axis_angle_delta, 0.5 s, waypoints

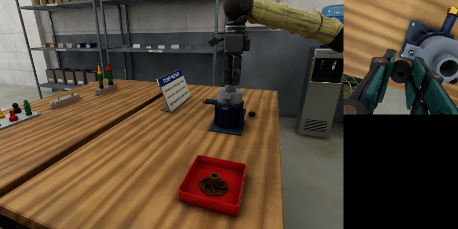R 677 -298 221, 0 0 -100, 12 -99 0, 26. Camera 491 471 390, 46 -81 -36, -88 -48 -3

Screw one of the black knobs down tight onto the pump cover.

position: 1.7 -1.3 -2.3; rotation: -0.20 -0.25 0.95 2.3; gripper: 1.5
